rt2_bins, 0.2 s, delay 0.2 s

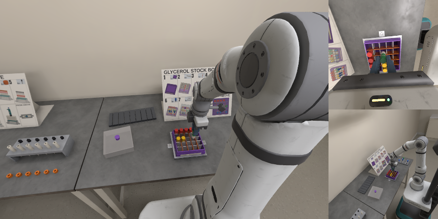R 403 -55 913, 0 0 -100, -100 1 0, 18. Base. Camera 5 140 1439, 73 -9 -68, -12 -99 0

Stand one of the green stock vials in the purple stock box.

0 128 128 114 128 128 128 225 128 128 128
